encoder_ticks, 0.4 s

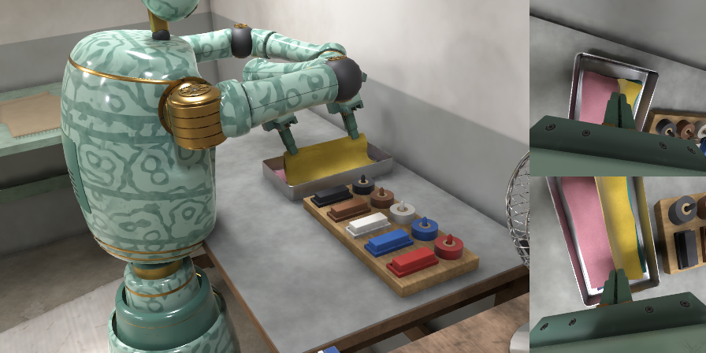R joints 103 2 -100 109 119 -119 147, 399 13 93, 25 -21 -94, -1 -98 22, 2. L joints 100 16 -96 81 -118 81 -137, 585 12 91, 18 -22 -96, -1 -98 22, 2. Torso joints 256. Base. Camera -175 -1172 689, 34 82 -45, 91 -42 -8
3221,2067,912,3289,3397,694,3719,2,3182,2235,960,2966,710,2964,486,2,256,0,0,2048

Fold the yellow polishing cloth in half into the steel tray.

3208,1969,873,3177,3427,667,3716,1,3126,2315,990,3008,725,2891,473,2,256,0,0,2048
